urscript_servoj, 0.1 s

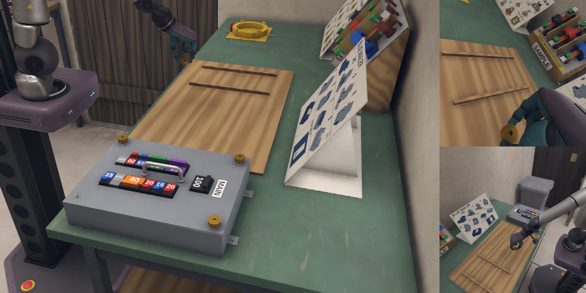R joints -28 7 6 120 9 16 -13, 406 265 154, 0 0 -100, 77 64 0, 10, tips 16 29 124, 16 65 125, 6 45 63, -10 43 56, -22 42 51. Torso joints 671. Base. Camera 844 -919 672, -21 80 -56, 96 26 1
servoj([-0.4861, 0.1261, 0.1133, 2.0965, 0.1585, 0.2795, -0.2345])
rq_move(227)
set_thumb([0.016, 0.029, 0.124])
set_index([0.016, 0.065, 0.125])
set_middle([0.006, 0.045, 0.063])
set_ring([-0.010, 0.043, 0.056])
set_little([-0.022, 0.042, 0.051])
set_torso([0.671])
set_base([0.000, 0.000, 0.0000])

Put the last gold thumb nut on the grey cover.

servoj([-0.1883, 0.1055, 0.1820, 2.0983, 0.5138, 0.3647, -0.7568])
rq_move(255)
set_thumb([0.017, 0.039, 0.122])
set_index([0.017, 0.054, 0.122])
set_middle([0.006, 0.044, 0.063])
set_little([-0.022, 0.042, 0.050])
